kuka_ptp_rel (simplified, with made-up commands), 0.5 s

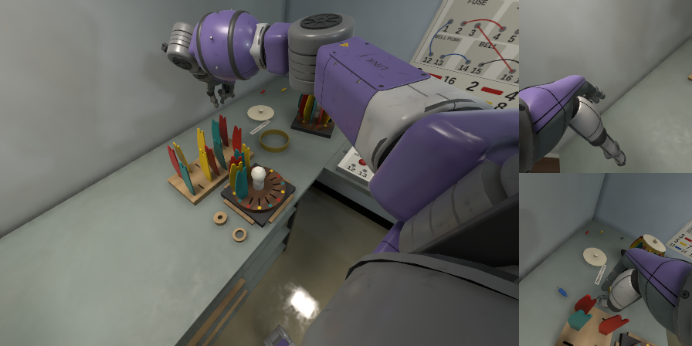R joints 109 35 -99 61 57 -87 114, 650 -341 218, 18 3 -98, 16 -99 0, 2, tips 15 34 124, 16 59 126, 6 44 74, -10 40 66. L joints 100 65 -46 119 76 -100 45, 448 271 412, 0 0 -100, -100 0 0, 96, tips 15 12 123, 21 -106 124, 4 -106 125, -13 -107 122. Torso joints 489. Base. Head -41 49. Camera 113 -51 558, 49 -42 -76, -65 -76 0

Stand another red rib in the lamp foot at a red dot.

R: PTP_REL {A1 -6.11, A2 -8.38, A3 1.15, A4 -17.67, A5 -0.47, A6 4.89, A7 -1.39}
R: GRIP(2.7)
L: PTP_REL {A1 -0.01, A2 -0.01, A3 -0.01, A4 -0.08, A5 -0.02, A6 0.04, A7 -0.07}
